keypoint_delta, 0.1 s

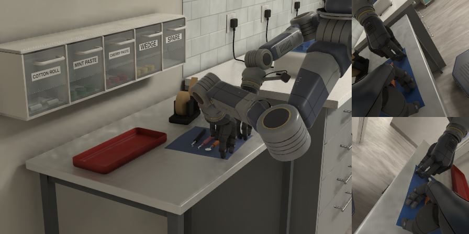R 211 568 1560, 0 100 0, -52 0 -86, 26, tips 15 27 125, 24 67 125, 6 68 125, -10 40 66, -21 39 60. L 138 568 1418, 0 100 0, -39 0 -92, 26, tips 15 -26 124, 24 -67 126, 6 -67 125, -10 -40 66, -22 -39 59. Base. Camera 1443, 0 31 95, 100 1 0

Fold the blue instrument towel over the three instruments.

R500503500494501490505501508t500507499i500495500m500495500r500500501l501500500 L499503501505501508497501490t500495500i500506500m500505500r500499499l500500500 B500500500
